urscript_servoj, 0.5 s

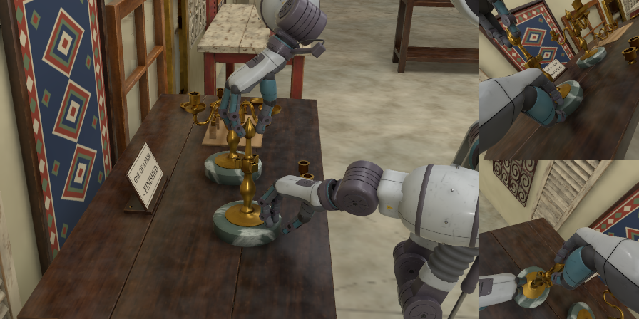R joints 91 12 -96 116 40 -83 83, 506 222 261, 1 -2 -100, 91 41 0, 23, tips 22 35 153, 31 79 154, 6 79 154. L joints -20 34 2 125 49 -31 -23, 429 261 48, 35 -18 -92, -81 45 -39, 14, tips 21 -41 153, 30 -76 155, 6 -75 155. Torso joints 548. Camera 370 1400 741, 12 -90 -43, -99 -14 1
servoj([1.5829, 0.2119, -1.6676, 2.0237, 0.7041, -1.4483, 1.4482]) # right
rq_move(205) # right
set_thumb([0.022, 0.035, 0.153]) # right
set_index([0.031, 0.079, 0.154]) # right
set_middle([0.006, 0.079, 0.154]) # right
servoj([-0.3559, 0.6014, 0.0396, 2.1744, 0.8630, -0.5364, -0.4048]) # left
rq_move(225) # left
set_thumb([0.021, -0.041, 0.153]) # left
set_index([0.030, -0.076, 0.155]) # left
set_middle([0.006, -0.075, 0.155]) # left
set_torso([0.548])

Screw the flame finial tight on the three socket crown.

servoj([1.7074, 0.3227, -1.7618, 1.9243, 1.1835, -0.7966, 0.4230]) # right
rq_move(197) # right
set_thumb([0.022, 0.034, 0.153]) # right
set_index([0.031, 0.080, 0.154]) # right
set_middle([0.006, 0.081, 0.154]) # right
servoj([-0.3451, 0.6001, 0.0292, 2.1562, 0.8616, -0.5511, -0.4007]) # left
rq_move(227) # left
set_middle([0.007, -0.073, 0.156]) # left
